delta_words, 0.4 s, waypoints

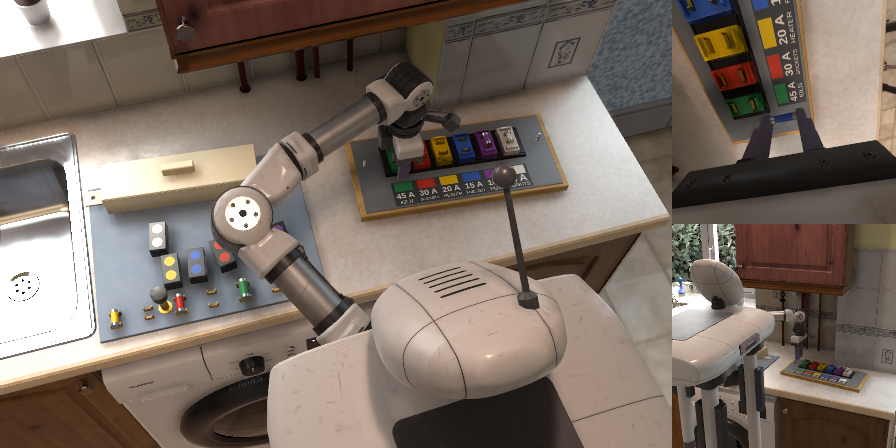R 112 1145 812, 1 100 -1, 19 -1 -98, 33. Base. Camera 1252, -1 86 51, 100 1 0

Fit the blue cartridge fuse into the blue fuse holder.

R right 101 down 2 away 68 tipaway 0 close 5 B500500500
